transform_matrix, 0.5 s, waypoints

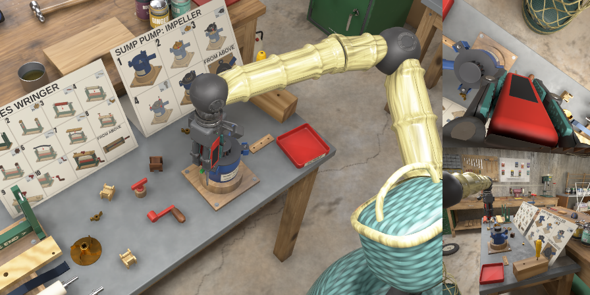R 606 65 257, -1 0 -100, -41 91 1, 42. Base. Camera -73 480 1371, 49 -33 -80, -52 -85 3
matrix: -0.911 -0.411 -0.007 0.606 -0.411 0.911 0.004 0.065 0.005 0.006 -1.000 0.257; gripper: 0.042
base: 0.000 0.000 0.000

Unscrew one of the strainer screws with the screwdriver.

matrix: -0.965 -0.261 -0.005 0.629 -0.261 0.965 0.006 0.038 0.004 0.007 -1.000 0.305; gripper: 0.032
